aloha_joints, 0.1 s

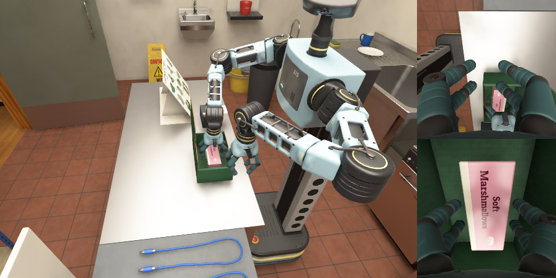R joints 76 15 -103 92 75 -74 -99, 406 5 52, 0 0 -100, -100 -1 0, 73, tips 18 -44 131, 19 45 131, -19 45 131, -19 -43 131. L joints 106 73 -107 136 92 -86 -118, 344 239 214, 0 0 -100, 100 0 0, 31, tips 18 24 131, 19 -23 131, -19 -23 131, -19 23 131. Torso joints 798. Base. Camera 541 775 834, -11 -74 -66, -99 13 2
[1.844, 1.280, -1.859, 2.368, 1.608, -1.499, -2.064, 0.28, 0.018, 0.024, 0.131, 0.019, -0.023, 0.131, -0.019, -0.023, 0.131, -0.019, 0.023, 0.131, 1.326, 0.257, -1.804, 1.612, 1.309, -1.295, -1.728, 0.65, 0.018, -0.044, 0.131, 0.019, 0.045, 0.131, -0.019, 0.045, 0.131, -0.019, -0.043, 0.131, 0.798, 0.000, 0.000, 0.000]

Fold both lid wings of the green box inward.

[1.844, 1.280, -1.859, 2.368, 1.608, -1.499, -2.064, 0.30, 0.018, 0.025, 0.131, 0.019, -0.025, 0.131, -0.019, -0.025, 0.131, -0.019, 0.025, 0.131, 1.326, 0.257, -1.804, 1.612, 1.309, -1.294, -1.728, 0.67, 0.018, -0.045, 0.131, 0.019, 0.046, 0.131, -0.019, 0.046, 0.131, -0.019, -0.045, 0.131, 0.798, 0.000, 0.000, 0.000]
